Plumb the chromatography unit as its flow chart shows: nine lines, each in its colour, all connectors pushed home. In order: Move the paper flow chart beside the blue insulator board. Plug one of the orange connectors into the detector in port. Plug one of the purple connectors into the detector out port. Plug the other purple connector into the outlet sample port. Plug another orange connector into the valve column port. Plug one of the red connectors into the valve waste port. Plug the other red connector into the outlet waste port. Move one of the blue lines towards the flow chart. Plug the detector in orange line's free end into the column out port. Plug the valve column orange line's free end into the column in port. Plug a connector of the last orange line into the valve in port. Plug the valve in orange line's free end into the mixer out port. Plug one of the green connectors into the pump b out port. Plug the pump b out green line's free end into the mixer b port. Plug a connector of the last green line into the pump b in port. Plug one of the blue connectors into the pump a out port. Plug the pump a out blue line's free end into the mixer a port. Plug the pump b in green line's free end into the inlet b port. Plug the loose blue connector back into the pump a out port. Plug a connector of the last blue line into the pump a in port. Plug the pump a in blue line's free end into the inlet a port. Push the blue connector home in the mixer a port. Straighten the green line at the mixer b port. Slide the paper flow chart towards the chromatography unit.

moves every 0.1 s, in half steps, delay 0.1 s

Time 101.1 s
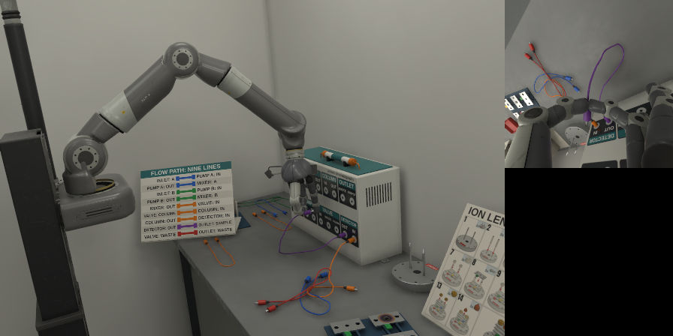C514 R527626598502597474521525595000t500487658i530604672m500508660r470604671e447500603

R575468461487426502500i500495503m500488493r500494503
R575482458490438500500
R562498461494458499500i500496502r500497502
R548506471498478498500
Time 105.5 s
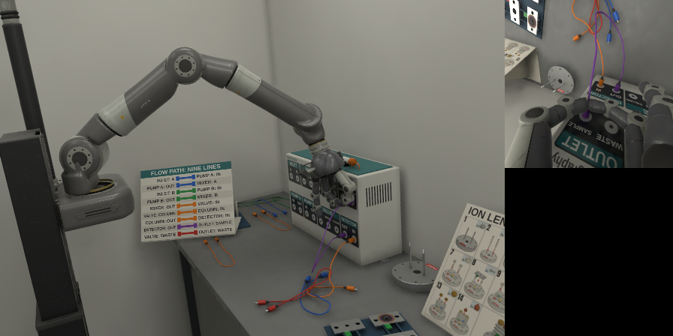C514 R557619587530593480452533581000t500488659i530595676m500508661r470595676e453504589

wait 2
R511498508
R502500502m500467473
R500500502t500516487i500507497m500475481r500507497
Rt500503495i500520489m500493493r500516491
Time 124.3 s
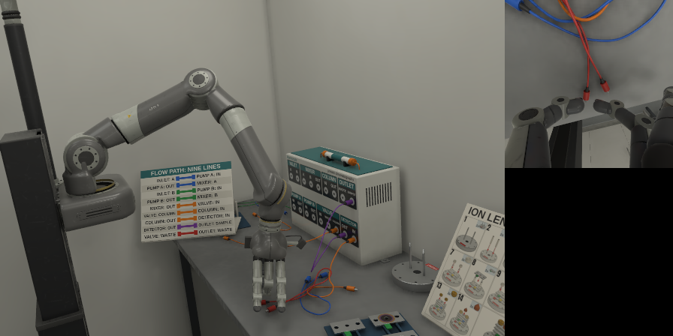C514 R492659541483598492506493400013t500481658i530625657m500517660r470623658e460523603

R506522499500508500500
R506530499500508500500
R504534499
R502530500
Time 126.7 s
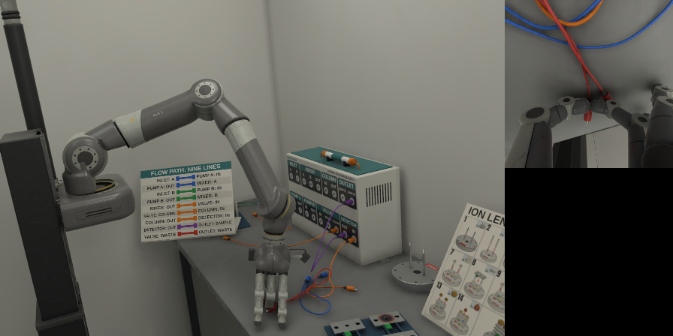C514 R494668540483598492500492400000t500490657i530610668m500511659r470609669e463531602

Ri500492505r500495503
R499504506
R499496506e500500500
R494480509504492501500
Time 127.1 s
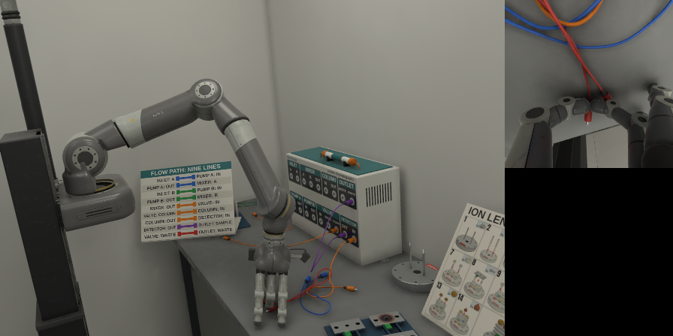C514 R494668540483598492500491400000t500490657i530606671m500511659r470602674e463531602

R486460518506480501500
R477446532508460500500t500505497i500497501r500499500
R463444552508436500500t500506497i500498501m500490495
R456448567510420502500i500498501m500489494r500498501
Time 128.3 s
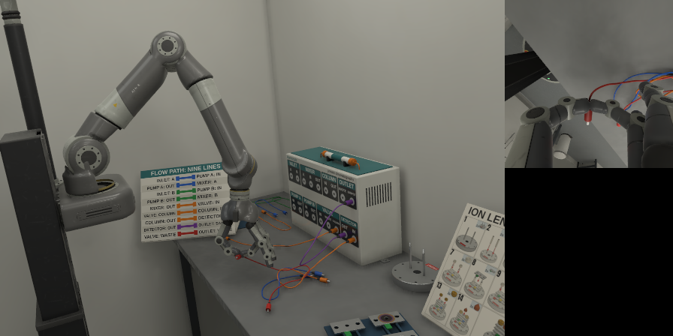C514 R475646576489599489599510491000t500490658i530596676m500511660r470595676e438493608

R548488568500420510500e494510533
R579492566498424510500
R599500568498426510500
R600504570496424509500
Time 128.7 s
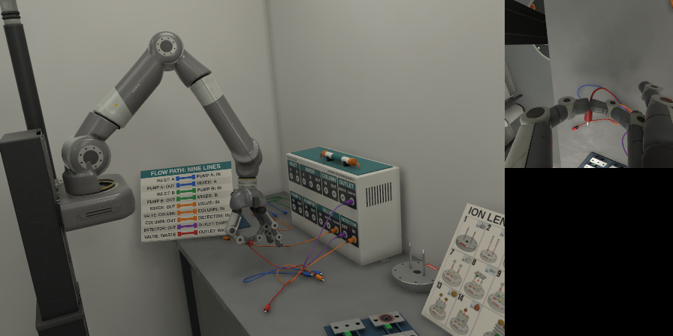C514 R484643591491598482584517551000t500490658i530595676m500511660r470594676e436494614

R595506575495420507500
R586508580493418505500
R579510578493416505500
R578512570491414504500
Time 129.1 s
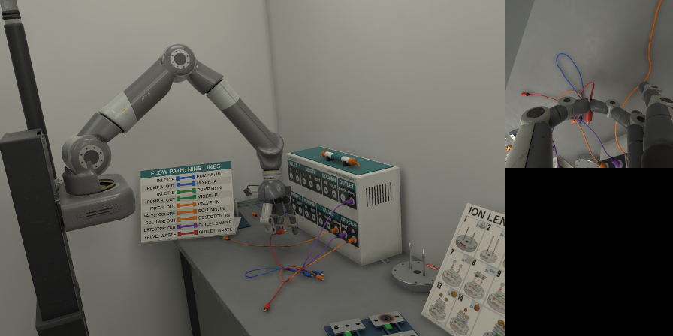C514 R505645608497597474538525589000t500490658i530595676m500511660r470595676e442504620

R582514561492414500500
R581516544492422498500
R575518521494438499500
R565518498496458497500
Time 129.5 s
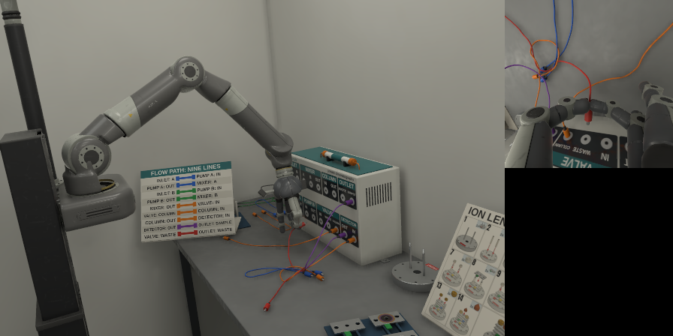C514 R523648621513595470477532592000t500490658i530595676m500511660r470594676e447513623

R553516480498476498500
R535512476500488498500
R522508482
R511504488500500498500t500504497i500499500m500492496
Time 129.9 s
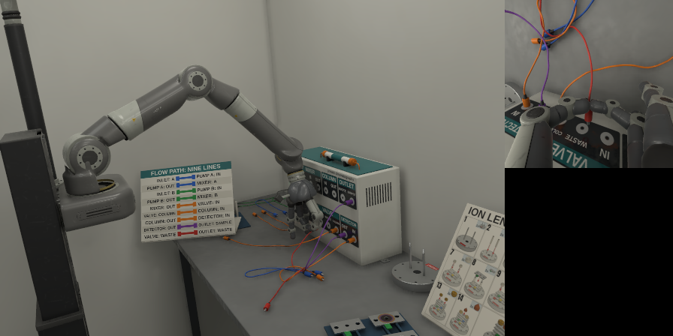C514 R535651619519594472457534584000t500490658i530595676m500511660r470594676e452519620

R503502494t500503498m500495497
Ri500501499r500501500
Ri500502499r500502499
Ri500502499r500502499
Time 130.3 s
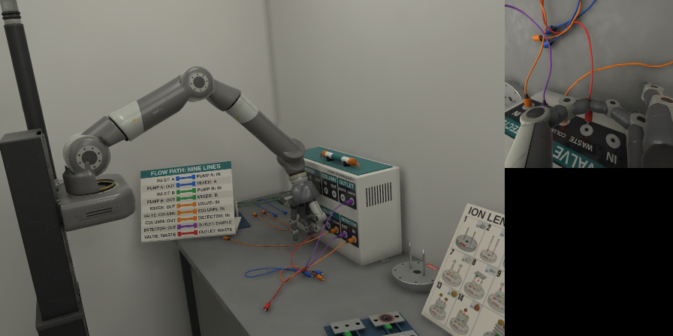C514 R537652617520594472457534584000t500490658i530595676m500511660r470595676e453520619

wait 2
R506498501
R510496502
R511498504
R511502504
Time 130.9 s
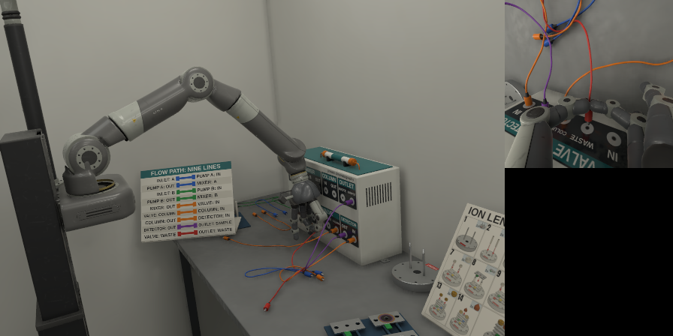C514 R538651618520594472457534584000t500490658i530596675m500511660r470597675e453520619

R510504502
R510504502
R508502502
R506500501
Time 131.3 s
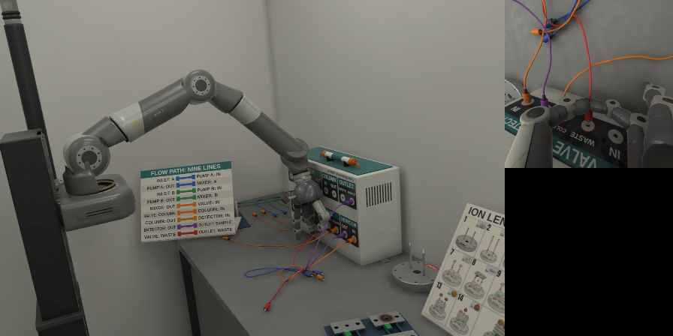C514 R540652618520594472457534584000t500490658i530596675m500511660r470597675e454523619

R502498500501498496500e495494507
R502494502503494493500m500494497e489482506
R499490506506492491500i500499500m500495497r500499500
R497488506506492489500m500494497
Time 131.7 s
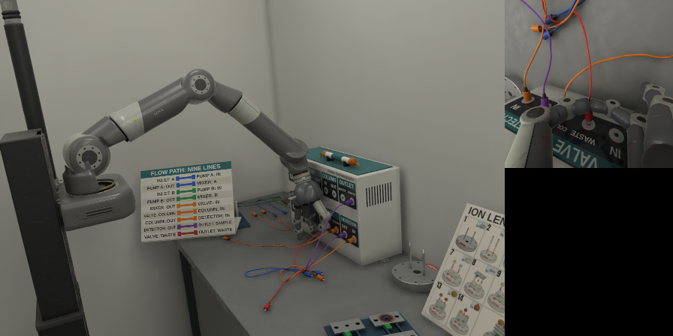C514 R541652619523594474457534583000t500490658i530596675m500511660r470597675e453521619

R497488506506492489500t500504497m500492496r500499501
R497490506505494493500t500505497
R499494504503496496500t500506496i500500501m500490495
Rt500507495m500489494
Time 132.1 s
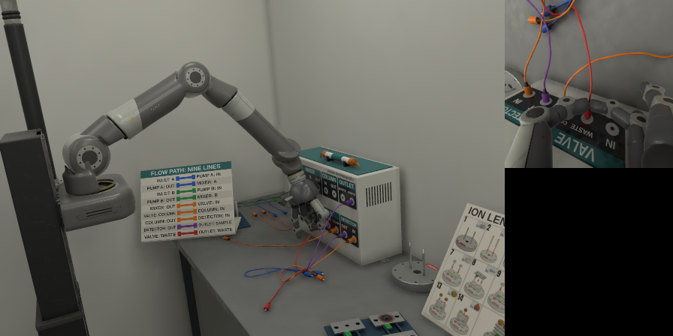C514 R540650619531593479454534582000t500489658i530595676m500510660r470596676e451516619

Rt500508495r500499500
Ri500499500
Rt500510494i500501499m500486492r500501499
R504500503t500516489i500504498m500476484r500505498
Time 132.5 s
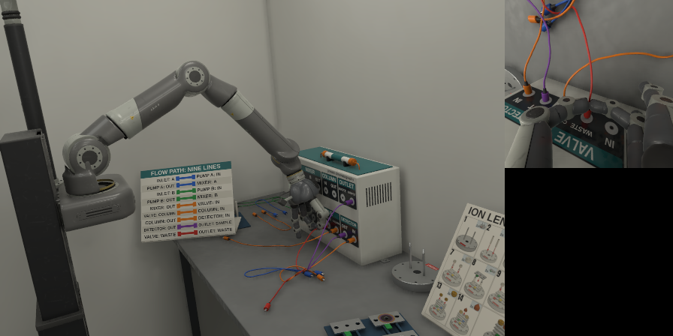C514 R540650620532593480454534582000t500489659i530595676m500510660r470594676e450515619

R506500503500498500500t500521484i500503499m500469476r500503499
R509498506500496500500i500501500m500468475r500501500
R513498507500496500500t500522483i500498501r500497501
R517496507500496500500
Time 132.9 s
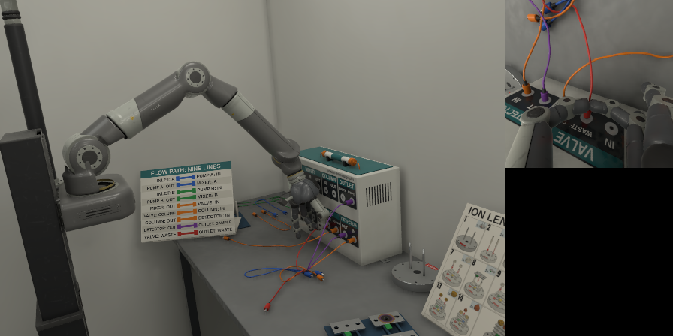C514 R541650620531593480453534581000t500490659i530598675m500510660r470598675e451516619

R517496509
R516496511500498500500i500498501
R520496512
R520496512
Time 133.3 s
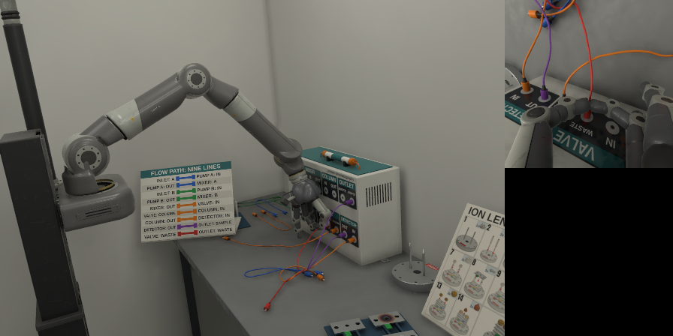C514 R542650620530593479451534581000t500490659i530596676m500510660r470595676e452517618

R522496512
hold
hold
R511498506
R502498502t500521484m500468475
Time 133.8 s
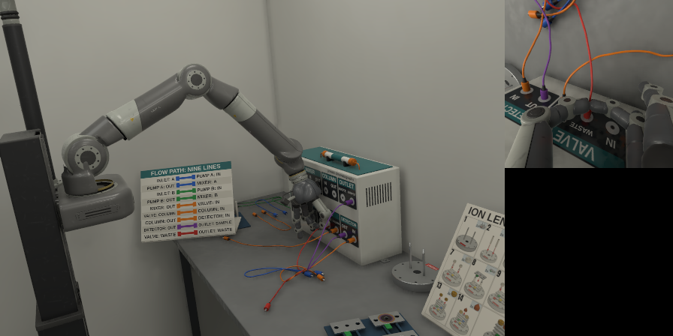C514 R542650620530593479451534581000t500490658i530595677m500511660r470595676e452518618

R500500502t500514489i500507496m500476483r500507497
Rt500501496i500520488m500492494r500517491
Rt500492499i500520488m500505500r500522487
Rt500491500i500516489m500508500
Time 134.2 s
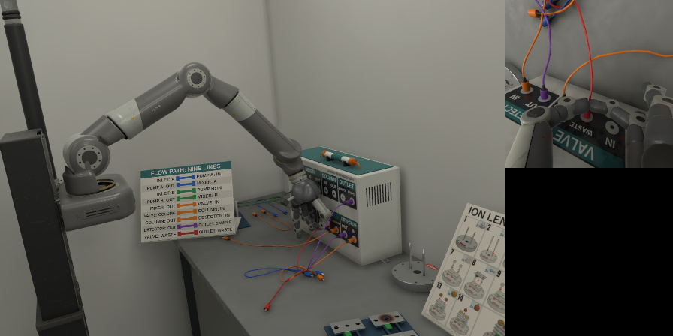C514 R542650620531593480451534581000t500489659i530602673m500510660r470602673e452517618

Rt500491500i500513490m500509501r500514489
Rt500495500i500510492m500505501
Rt500499500m500501500
R498500500
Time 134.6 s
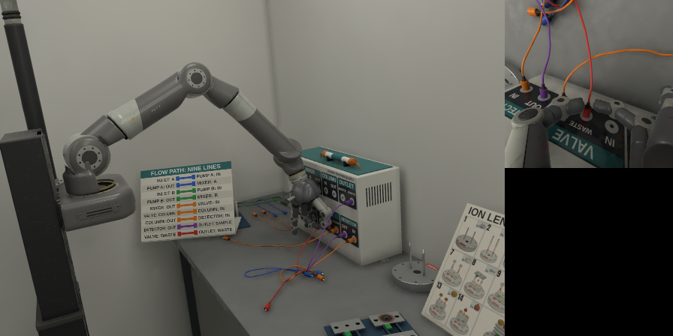C514 R542650620531593480451534580014t500480658i530622659m500518660r470622659e452517618

R494496501r500501499
R487488502500502500500
R476480499500506500500
R460476494502514500500
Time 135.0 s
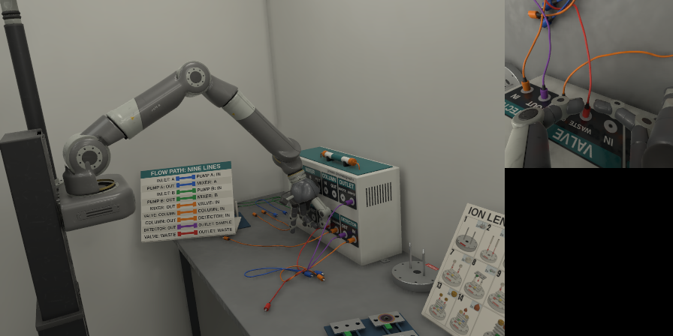C514 R540649620531593480452534581014t500481658i530624657m500518660r470624657e451515618

R436476475506530503500
R415478453507544503500
R406484437507554503500
R404494428509560504500
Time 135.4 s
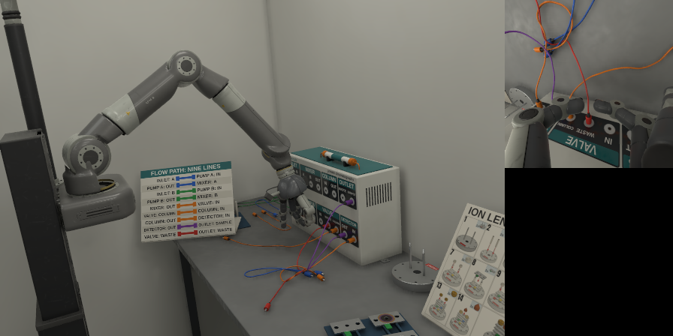C514 R527644615526594478469530590014t500481658i530624657m500518660r470624657e444506619

R407502423512564502500
R410504417510564502500
R412506418510562500500e486474479
R412508418510560500500
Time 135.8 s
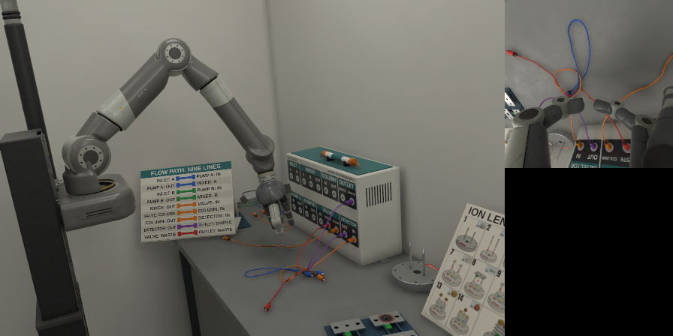C514 R506644598514596476515522596014t500481658i530625657m500518660r470624657e439497615

R413508414509560498500
R417506413507558495500
R424508410507558495500
R434510410507558495500
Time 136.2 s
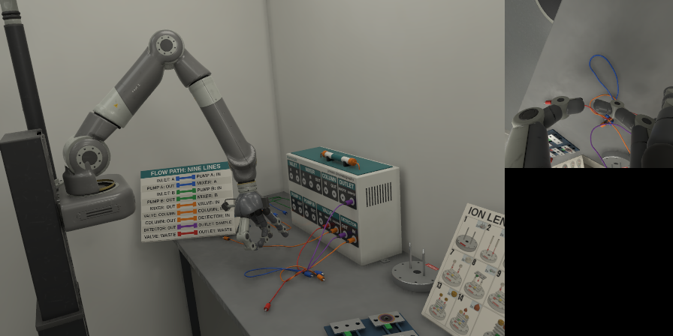C514 R486645580507597478557514581014t500481658i530625657m500518660r470624657e437491608

R466514412507560493500
R498522414505566493500
R528530416506572491500
R546532419504576489500
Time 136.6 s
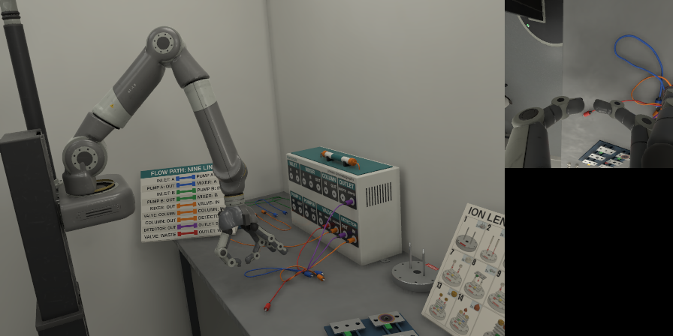C514 R478649560502598482589506545014t500481658i530625657m500517660r470624657e441491595

R551532426502572488500
R549528438500562488500
R542522451498550489500
R532518463497538493500
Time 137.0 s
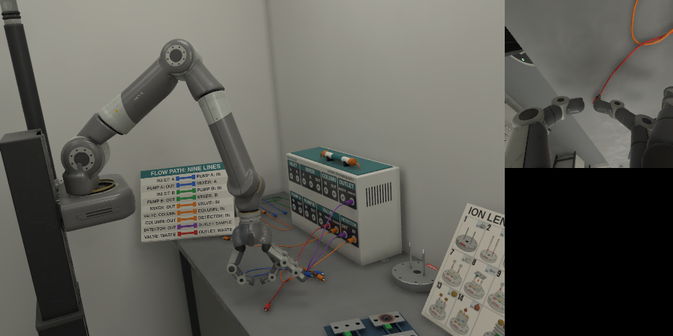C514 R489656544501599483600498492014t500481658i530625657m500517660r470624657e451501587

R521512476497526495500
R513508486499514496500
R507502493498506498500
hold
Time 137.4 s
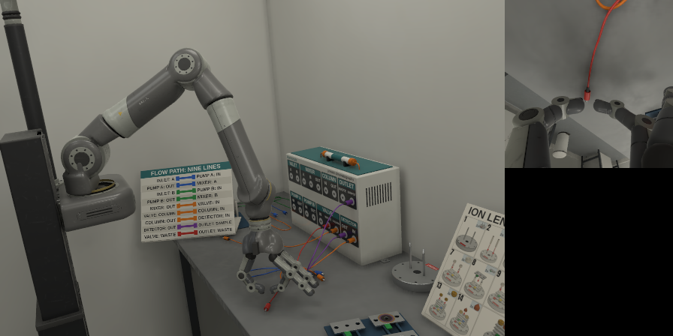C514 R494659538501598482595494470014t500481658i530625657m500517660r470624657e455507587

R500500502
hold
hold
R502506502
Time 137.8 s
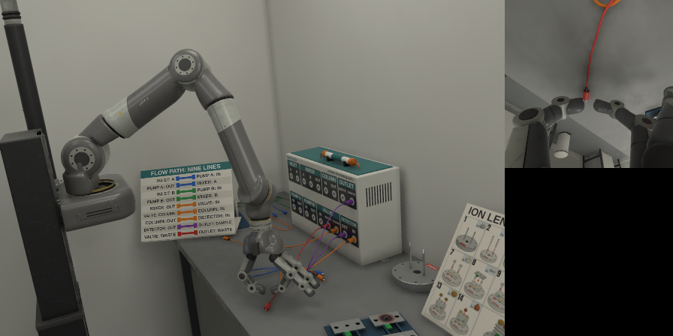C514 R494659537501598481595493470014t500481658i530625657m500517660r470624657e455508587

R503514505500502500500
R503522507500504500500
R503530507500504498500
R502532502
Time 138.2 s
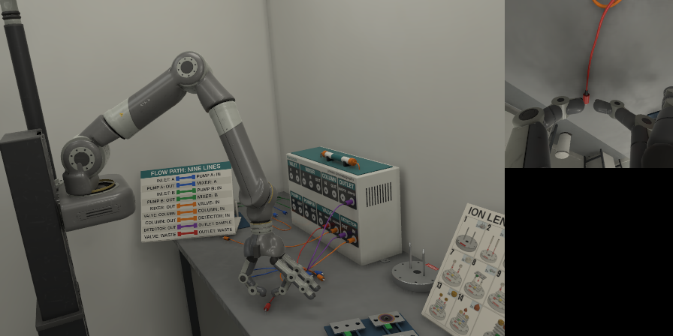C514 R495662538501598481595493468014t500481658i530625657m500517660r470624657e457510588

R500530500
R502524502
R500516502
R500506500500500500500
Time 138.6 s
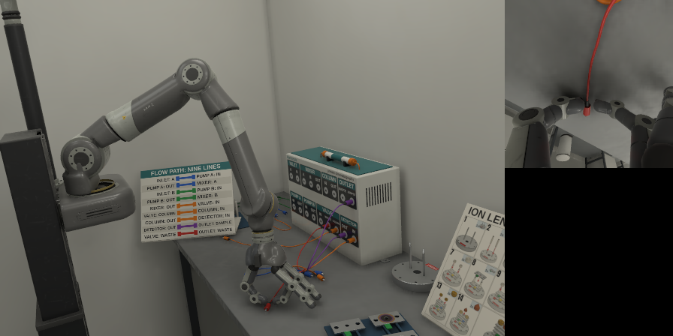C514 R495669539501598481594493467014t500481658i530625657m500517660r470624657e459515587

hold
hold
Rt500503500m500496500
Rt500504500m500495500
hold
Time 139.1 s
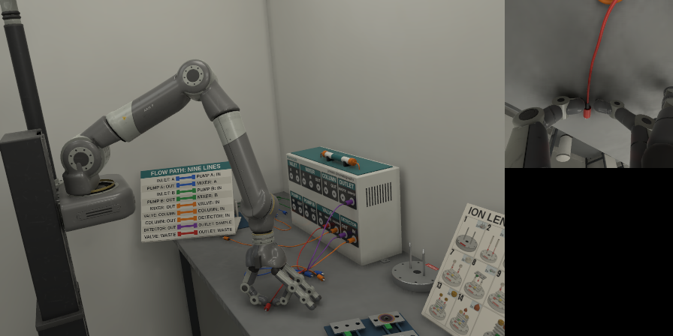C514 R495669539501598481594493467012t500481657i530625657m500517660r470624657e460515586

Rt500503501m500495500
Rt500503501m500495500
Rt500503501m500495500
Rt500504500m500499500
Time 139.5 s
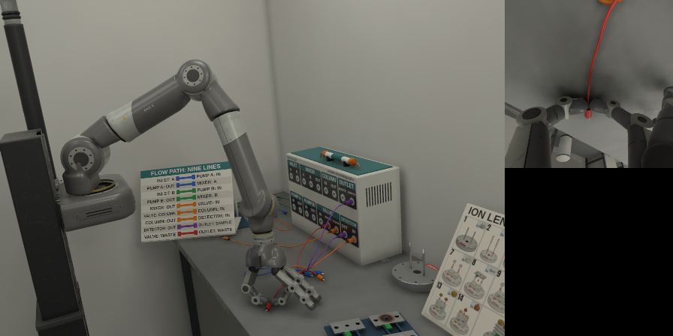C514 R495669539501598481594493467002t500486657i530625657m500511660r470624657e460515586

Rt500501499i500499501m500496498r500499501
Rt500502499i500494505m500494497r500494505
Ri500493506r500493506
Rt500502499i500493506r500492506
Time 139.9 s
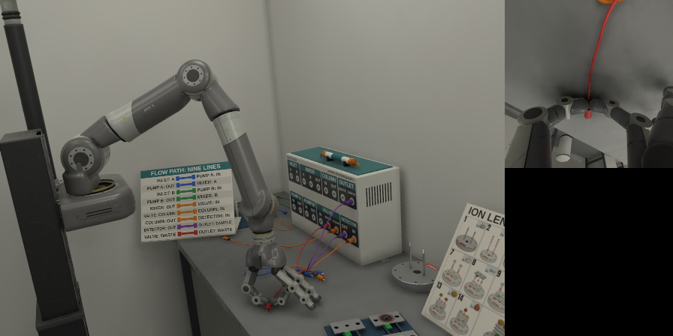C514 R495669539501598481594493467000t500487657i530623658m500510660r470623658e460515586

Ri500494505r500493505
hold
R500500500i500498501r500497502
R500490500
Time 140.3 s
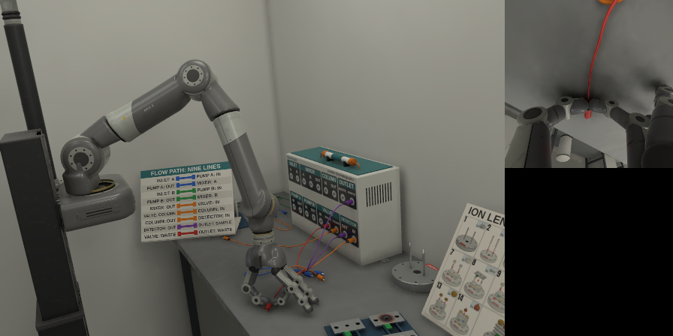C514 R495669539501598481594493467000t500487657i530616664m500509660r470614665e460515586

R500476500500498500500i500498501r500498501e491484513
R497454506502492502500i500495503r500497502
R491440515501484504500i500493505r500495504
R476444532503464507500i500492505r500495503
